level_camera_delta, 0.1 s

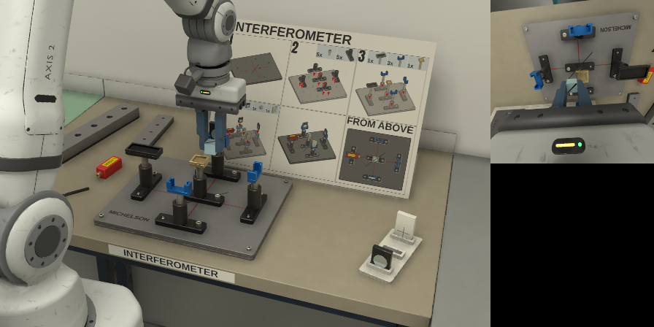R -51 537 1000, 1 100 0, -95 1 33, 19. Base. Camera 670, 1 50 87, 100 -1 0

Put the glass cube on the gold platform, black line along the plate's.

R479508503501499501492 B500500500
